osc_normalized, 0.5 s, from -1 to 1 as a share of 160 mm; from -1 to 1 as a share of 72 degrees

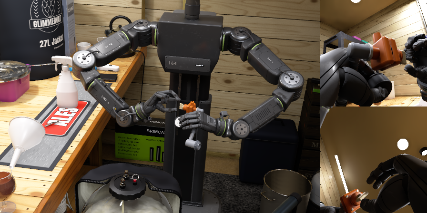R 451 -8 1090, 36 93 1, -40 14 90, 25, tips 12 21 104, 20 58 105, 5 58 105, -8 34 55, -18 32 50. L 508 28 1052, -5 -94 -32, -50 31 -81, 13, tips 17 -24 104, 16 -51 106, 3 -49 104, -10 -46 101, -23 -47 92. Camera 1878 141 1762, -89 -13 -43, -16 99 3

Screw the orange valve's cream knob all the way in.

[0.004, -0.001, 0.004, 0.287, 0.741, 0.016, 0.38, 0.000, 0.000, 0.000, 0.000, 0.000, 0.000, 0.000, 0.000, 0.000, 0.000, 0.000, 0.000, 0.000, 0.000, 0.000, 0.000, 0.000, 0.000, 0.000, 0.000, 0.000, 0.99, 0.000, 0.000, 0.000, 0.000, 0.000, 0.000, 0.000, 0.000, 0.000, 0.000, 0.000, 0.000, 0.000, 0.000, 0.000]
